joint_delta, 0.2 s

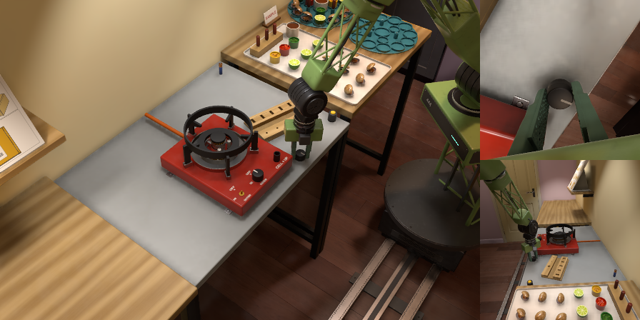R joints -13 36 117 1 27 111, 738 158 827, 0 0 -100, -99 16 0, 33. Torso joints 545. Base. Camera 1144 1233 1998, -13 -68 -72, -98 19 0

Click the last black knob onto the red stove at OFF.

R500482488499531484491
